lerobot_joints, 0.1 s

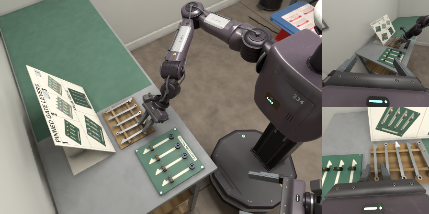R joints 82 78 -93 122 -40 -33 -66, 549 -281 56, 72 5 -70, 7 -100 1, 28. L joints 15 60 29 139 -72 10 -101, 434 174 308, 62 -70 -36, -78 -56 -28, 110. Torso joints 617. Base. Camera 661 210 951, -21 -50 -84, -87 48 -7
{"right_j1.pos": 81.6, "right_j2.pos": 77.7, "right_j3.pos": -93.1, "right_j4.pos": 121.8, "right_j5.pos": -39.9, "right_j6.pos": -33.1, "right_j7.pos": -66.0, "right_grip.pos": 26, "left_j1.pos": 15.0, "left_j2.pos": 59.8, "left_j3.pos": 28.8, "left_j4.pos": 139.4, "left_j5.pos": -71.9, "left_j6.pos": 10.1, "left_j7.pos": -101.1, "left_grip.pos": 100, "t1.pos": 616.6, "forward.pos": 0.0, "left.pos": 0.0, "turn_left.pos": 0.0}

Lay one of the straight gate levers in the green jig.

{"right_j1.pos": 79.8, "right_j2.pos": 74.9, "right_j3.pos": -93.8, "right_j4.pos": 117.9, "right_j5.pos": -36.6, "right_j6.pos": -33.4, "right_j7.pos": -67.5, "right_grip.pos": 26, "left_j1.pos": 15.0, "left_j2.pos": 59.8, "left_j3.pos": 28.9, "left_j4.pos": 139.4, "left_j5.pos": -71.9, "left_j6.pos": 10.1, "left_j7.pos": -101.0, "left_grip.pos": 100, "t1.pos": 616.6, "forward.pos": 0.0, "left.pos": 0.0, "turn_left.pos": 0.0}
